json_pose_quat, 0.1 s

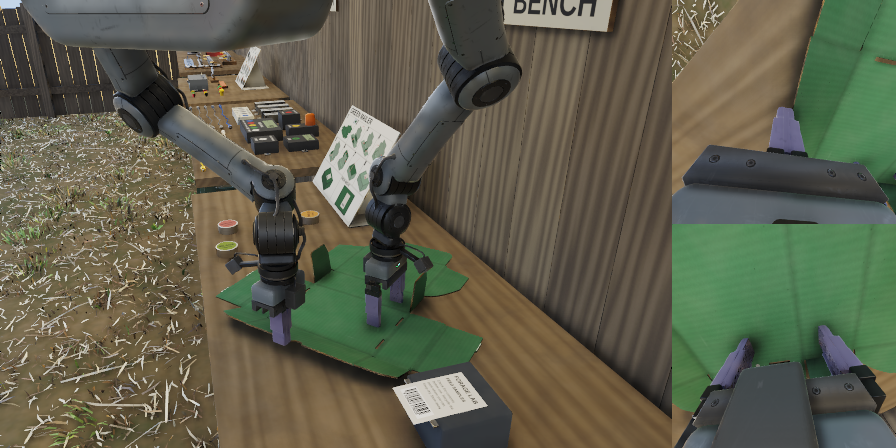R 394 -80 15, 0 0 -100, 100 -6 0, 94. L 183 37 41, -2 0 -100, 100 -6 -2, 0. Base. Camera -461 -436 611, 80 44 -40, 48 -88 -2
{"right": {"position": [0.394, -0.080, 0.015], "rotation": [0.000, 0.728, 0.686, 0.000], "gripper": 0.094}, "left": {"position": [0.183, 0.037, 0.041], "rotation": [0.009, -0.728, -0.685, 0.006], "gripper": 0.000}, "base": [0.000, 0.000, 0.000]}

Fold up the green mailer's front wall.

{"right": {"position": [0.392, -0.081, 0.006], "rotation": [-0.001, 0.726, 0.688, 0.001]}, "left": {"position": [0.207, 0.034, 0.063], "rotation": [0.001, -0.727, -0.686, 0.002]}}
